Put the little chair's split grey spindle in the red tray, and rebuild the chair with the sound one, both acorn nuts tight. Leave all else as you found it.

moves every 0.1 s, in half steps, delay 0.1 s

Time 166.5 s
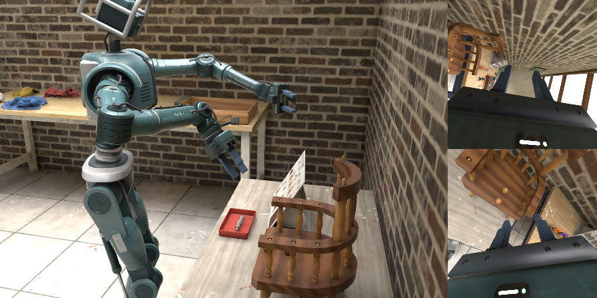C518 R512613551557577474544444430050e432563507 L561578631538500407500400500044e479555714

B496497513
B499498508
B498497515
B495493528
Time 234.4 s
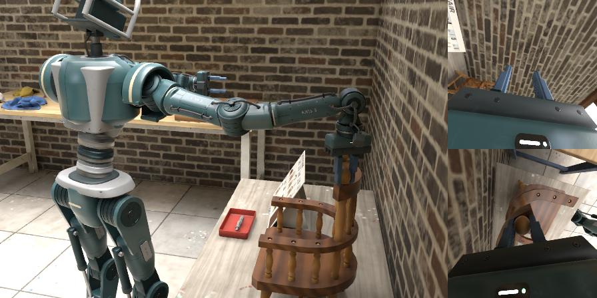C518 R579607518501600501400501500029e506565531 L501579726596500471500400500044e382555713

R500500500501626502500
R500500500503624500500
R500500500500626500500
R500500500500626500500e499498498
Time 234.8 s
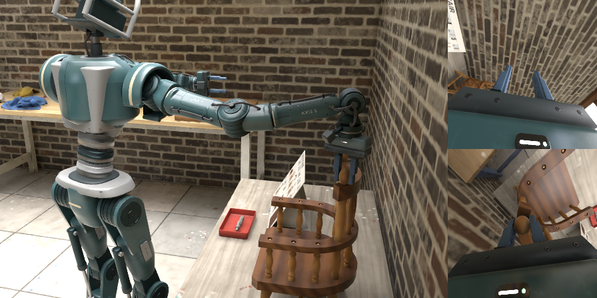C518 R579607518501600501430500571029e507566532 L501579726596500471500400500044e382555713

R500500500500626500500
R500500500500626500500
R500500500502626499500
R500500500502624499500
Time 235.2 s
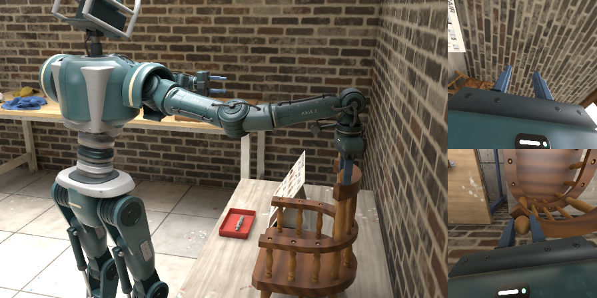C518 R579607518501600501523499597029e507566532 L501579726596500471500400500044e382555713

R500500500502626499500
R500500500502626499500e502500499
R500500500502626499500
R500500500502624499500
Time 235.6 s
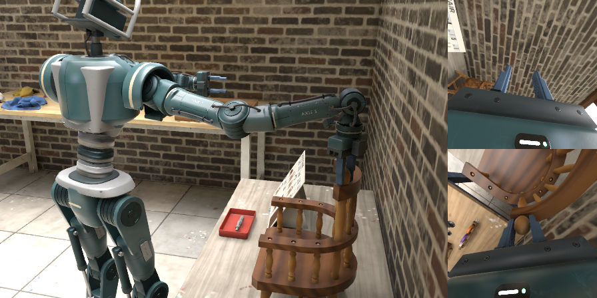C518 R579607518500600501585499552029e507567532 L501579726596500471500400500044e382555713

R500498500502624499500
R500498500502626499500
R500498500502626499500
R500498500502626499500e499500498
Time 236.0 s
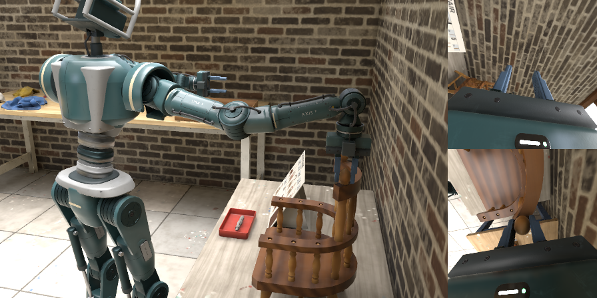C518 R579607518500600501594500466029e507567533 L501579726596500471500400500044e382555713

R502498499500626500500
R502498499500618500500
R500498500500576500500
hold
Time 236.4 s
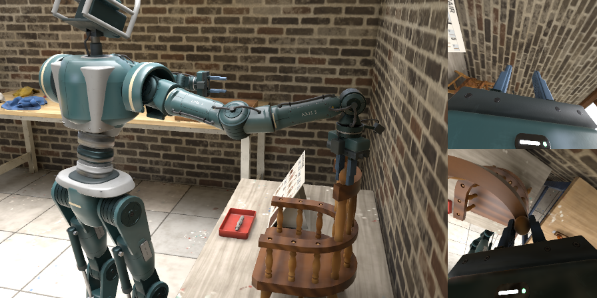C518 R579607518500600501537501407029e507567533 L501579726596500471500400500044e382555713

hold
hold
R502498499500450500511
R500498500499400498500
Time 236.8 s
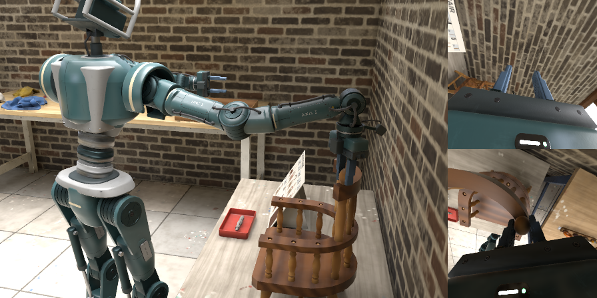C518 R579607518500600501535501406029e507568534 L501579726596500471500400500044e382555713

R500498500500376500500
R499502498500374500500
R500500500500376500500e498492494
R500502500500376500500
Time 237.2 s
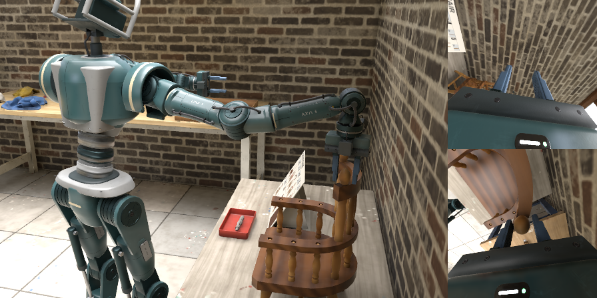C518 R579607518501600501597500476040e507567533 L501579726596500471500400500044e382555713

R500500500500374500500
R500500500500374500500
R498500501500374500500
R500500500500374500500
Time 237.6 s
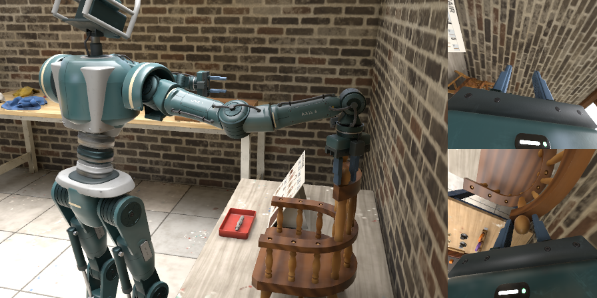C518 R579607518501600501585499552040e507567533 L501579726596500471500400500044e382555713

R500500500500374500500e497494497
R500500500499376498500
R500500500499376498500
R500500500500374500500
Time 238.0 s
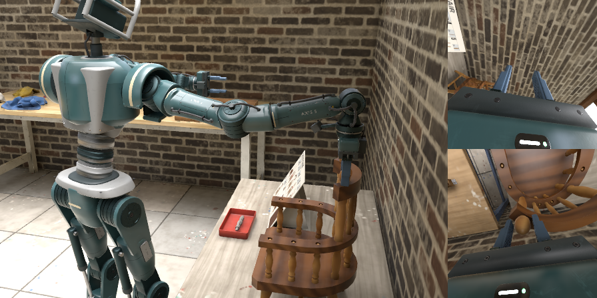C518 R579607518501600501512499599040e507566532 L501579726596500471500400500044e382555713

R500500500498374501500
R501500502497376500500e500492497
R501500502499376498500
R500500500500374500500
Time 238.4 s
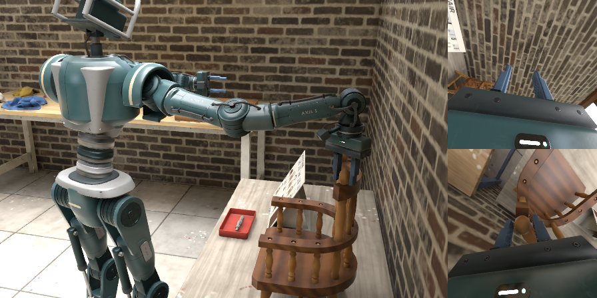C518 R579607518501600501430500572040e507565532 L501579726596500471500400500044e382555713

R499500498500374500500
R500500500500374500500
R500500500500376500500
R500500500500376500500
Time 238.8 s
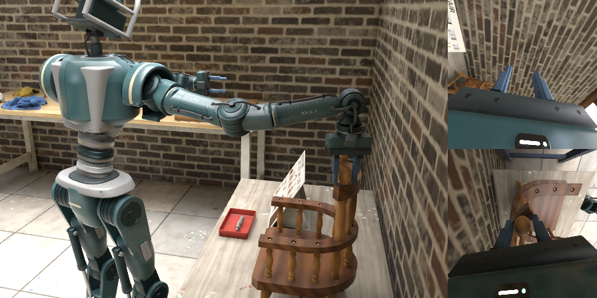C518 R579607518501600501402501478040e507565532 L501579726596500471500400500044e382555713

R500500500499376498500e498496494
R500500500499384498500
R500500500500424500500
R500500500500468500500
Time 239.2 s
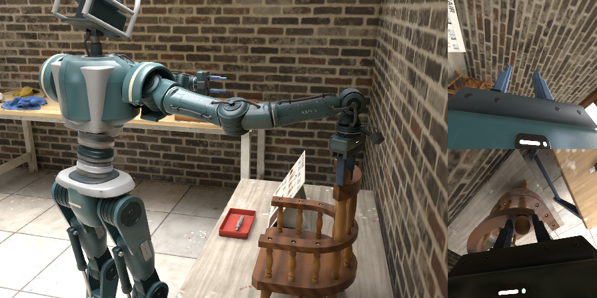C518 R579607518501600501441501419040e506564531 L501579726596500471500400500044e382555713

R500500500
hold
R500500500500502500460
hold
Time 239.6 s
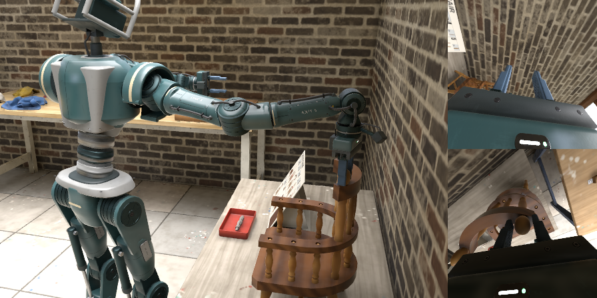C518 R579607518501600501446501416040e506565531 L501579726596500471500400500044e382555713

hold
hold
R500500500500508500500
R500500500500550500500
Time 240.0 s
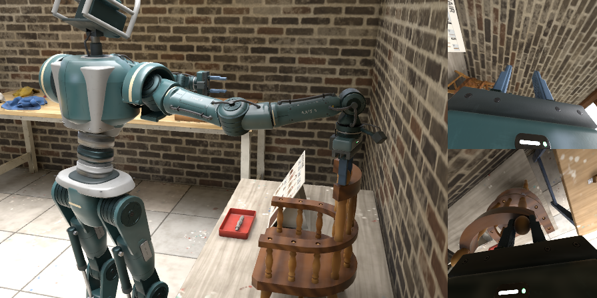C518 R579607518501600501446501416029e506564531 L501579726596500471500400500044e382555713

R500500500500596500500
R500500500500620500500
R500500500500624500500
R500500500501626502500e498494501
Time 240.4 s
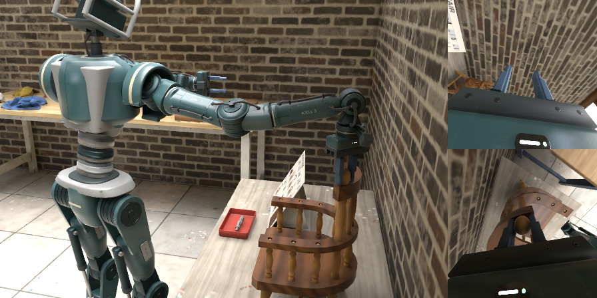C518 R579607518501600501405501468029e506565531 L501579726596500471500400500044e382555713

R500500500503624500500
R500500500500626500500
R500500500500626500500
R500500500500626500500
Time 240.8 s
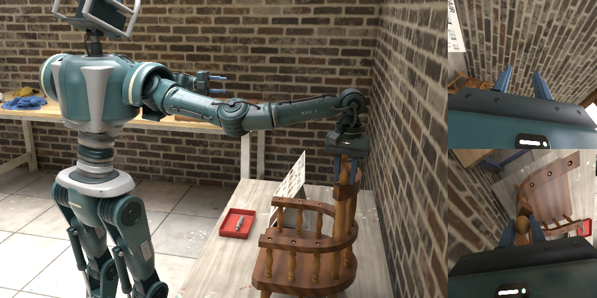C518 R579607518501600501423500563029e506565532 L501579726596500471500400500044e382555713

R500500500500624500500
R500500500502624499500
R500500500502626499500e499498496
R500498500500626500500
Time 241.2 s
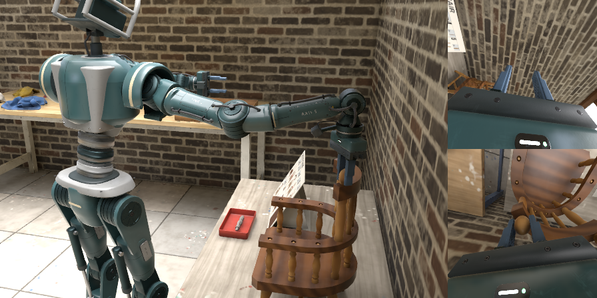C518 R579607518501600501490499599029e507566532 L501579726596500471500400500044e382555713

R500498500501626502500
R500498500503626500500
R500498500502626499500
R500498500500626500500
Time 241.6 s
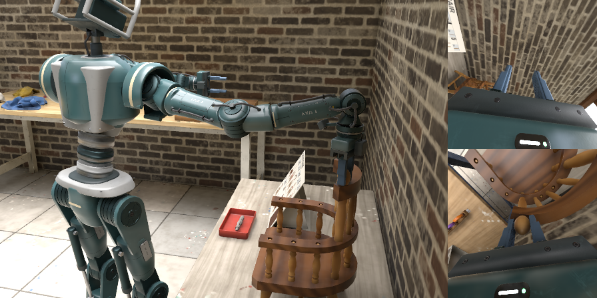C518 R579607518500600501579499561029e507566532 L501579726596500471500400500044e382555713

R500498500500624500500
R500498500502626499500
R500498500502626499500e497502497
R500498500500626500500
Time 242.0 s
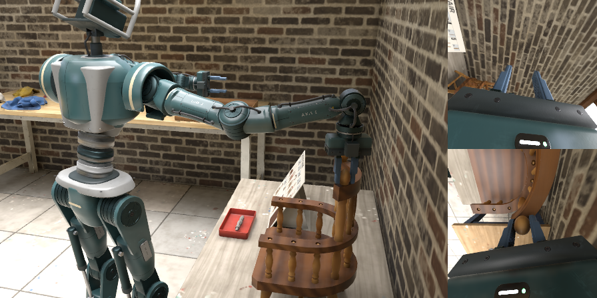C518 R579607518500600501599500488029e507567533 L501579726596500471500400500044e382555713

R500498500500626500500
R502498499500626500500
R500498500500618500500
R502498499500576500500
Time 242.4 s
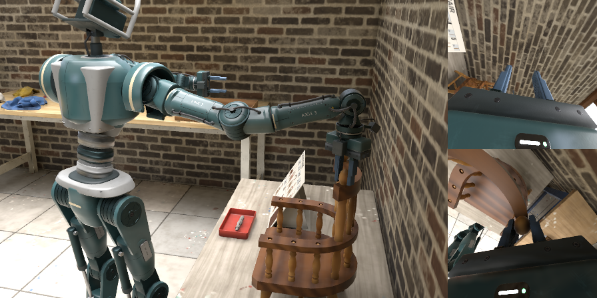C518 R579608518500600501553501415029e507568533 L501579726596500471500400500044e382555713

R500498500500530500500
hold
hold
R502498499500450500511
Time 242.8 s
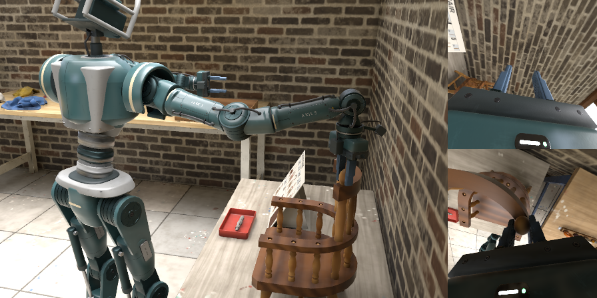C518 R579608518500600501532501405029e507568534 L501579726596500471500400500044e382555713

R502498499500400500500
R500498500500374500500e498490494
R498500501500374500500
R500500500500374500500
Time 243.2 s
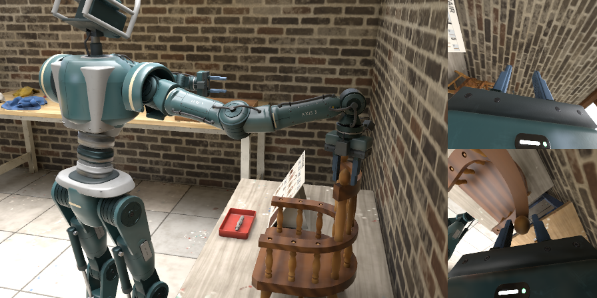C518 R579607518500600501584500446040e507567533 L501579726596500471500400500044e382555713

R500500500500374500500
R500502500500374500500
R500502500500374500500
R499500498500376500500
